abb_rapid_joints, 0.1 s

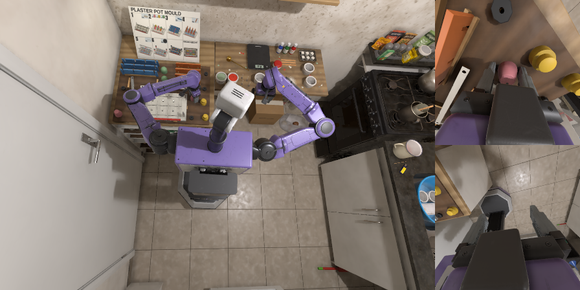R joints 122 69 82 126 67 126 -167, 380 -247 229, 0 0 -100, 0 -100 0, 94. L joints 75 43 96 107 -66 -109 42, 467 133 25, 0 0 -100, -84 -54 0, 51. Torso joints 732. Base. Camera -183 57 1193, 28 -8 -96, 5 -99 10
T_ROB_R: MoveAbsJ [121.7,69.5,82.2,125.7,67.1,126.2,-166.8], vmax, fine, tool0;
T_ROB_R: g_MoveTo 94.0;
T_ROB_L: MoveAbsJ [75.4,42.8,96.1,107.5,-66.2,-108.8,41.9], vmax, fine, tool0;
T_ROB_L: g_MoveTo 50.8;
Set_torso [732.1];
Set_base [0.0,0.0,0.0];

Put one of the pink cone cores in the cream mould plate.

T_ROB_L: MoveAbsJ [75.3,43.1,96.1,107.8,-66.5,-108.5,41.8], vmax, fine, tool0;
T_ROB_L: g_MoveTo 17.8;
